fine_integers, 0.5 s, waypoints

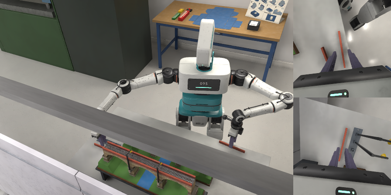R 428 -658 72, 0 0 -100, -96 26 0, 21. L 334 208 45, 0 0 -100, -90 44 0, 48. Base. Camera 1521 -84 1444, -75 -16 -64, -15 99 -8
42794,-65820,7170,-19049,24973,53,2145,33357,20780,4502,16668,-26591,8,4780,0,0,0

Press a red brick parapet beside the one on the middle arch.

42588,-66322,4560,-18231,25552,-27,2145,33364,20775,4501,16665,-26592,0,4780,-1,5,4
